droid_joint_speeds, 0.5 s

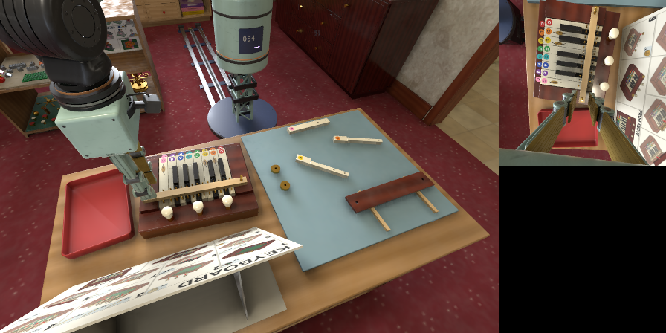R joints 32 61 63 0 56 64, 888 -525 885, 0 1 -100, 99 -10 0, 31. Torso joints 146. Camera 1246 -414 1332, -58 23 -78, 33 94 2

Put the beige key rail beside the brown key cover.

[0.00, 0.07, 0.01, 0.00, -0.07, 0.00, 0.94, 0.000]
